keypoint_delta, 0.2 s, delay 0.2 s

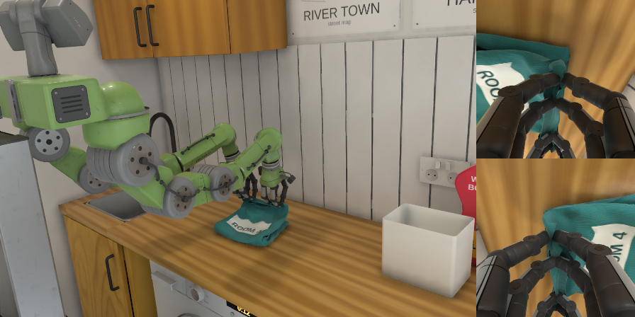R 90 563 1428, 7 96 28, -62 26 -74, 0, tips 18 -13 146, 18 4 148, -18 4 147, -18 -5 147. L -4 562 1507, 27 96 9, 60 -24 77, 0, tips 18 14 145, 18 -2 145, -18 -7 147, -18 7 147. Base. Camera 1567, -2 27 96, 100 8 0

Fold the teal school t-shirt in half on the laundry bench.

R507519510507497506513497513t500525486i500463473m500466476r500535476 L507519509508495511509497511t500478488i500531479m500537475r500464476 B500500500
